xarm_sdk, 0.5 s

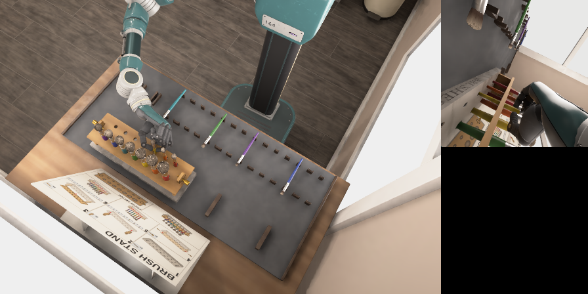R 600 -141 119, 90 35 -26, -36 93 1, 0, tips 17 34 106, 19 55 108, 7 44 68, -10 41 61, -21 40 55. Base. Camera 857 161 1083, -36 -14 -92, -48 88 6
arm.set_servo_cartesian([600.2, -141.3, 119.0, 178.1, 75.0, -160.6])
arm.set_gripper_position(2)
arm.move_thumb(17.1, 34.4, 106.1)
arm.move_index(18.7, 55.3, 107.6)
arm.move_middle(6.8, 43.8, 68.4)
arm.move_ring(-9.6, 40.9, 61.3)
arm.move_little(-21.4, 40.1, 55.2)
base.move(0.0, 0.0, 0.0)

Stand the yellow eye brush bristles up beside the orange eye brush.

arm.set_servo_cartesian([600.9, -141.4, 110.8, 178.1, 74.9, -160.7])
arm.set_gripper_position(26)
arm.move_thumb(17.1, 32.9, 106.1)
arm.move_index(18.6, 56.5, 107.8)
arm.move_middle(6.7, 43.8, 68.3)
arm.move_ring(-9.5, 40.9, 61.2)
arm.move_little(-21.1, 39.5, 55.9)
base.move(-0.1, -0.2, 0.0)
